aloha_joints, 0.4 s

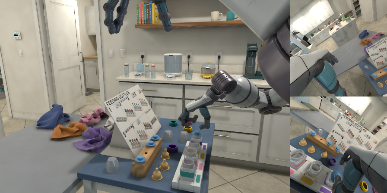R joints 48 48 -30 133 30 -92 51, 599 -218 122, 1 1 -100, 100 -5 1, 27, tips 24 25 133, 25 90 136, 9 55 92. L joints 121 46 -56 104 72 -104 49, 715 213 568, 0 0 -100, -100 0 0, 119, tips 22 14 152, 30 -130 154, 6 -130 154. Torso joints 465. Base. Camera 529 785 535, 29 -93 -25, -96 -29 -2
[2.107, 0.807, -0.980, 1.813, 1.250, -1.824, 0.856, 1.00, 0.022, 0.014, 0.152, 0.030, -0.130, 0.154, 0.006, -0.130, 0.154, 0.842, 0.845, -0.531, 2.318, 0.517, -1.605, 0.897, 0.22, 0.024, 0.025, 0.133, 0.025, 0.090, 0.136, 0.009, 0.055, 0.092, 0.465, 0.000, 0.000, 0.000]

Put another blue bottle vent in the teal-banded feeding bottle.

[2.107, 0.808, -0.980, 1.814, 1.251, -1.824, 0.857, 1.00, 0.022, 0.014, 0.152, 0.030, -0.130, 0.154, 0.006, -0.130, 0.154, 1.019, 0.675, -0.626, 2.126, 0.475, -1.643, 0.844, 0.21, 0.024, 0.027, 0.134, 0.025, 0.090, 0.135, 0.009, 0.055, 0.092, 0.465, 0.000, 0.000, 0.000]
